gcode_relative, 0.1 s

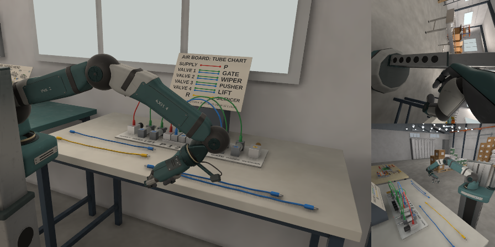R 64 -473 73, 49 39 -78, -61 79 0, 10, tips 18 30 106, 18 64 108, 7 44 74. Base. Camera -677 -668 502, 94 15 -29, 17 -98 4

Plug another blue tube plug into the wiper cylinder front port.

G91 G1 X0.0 Y0.0 Z0.0 A0.0 B0.0 C0.0 S9.4
M100 (base) 10.8 0.3 3.5
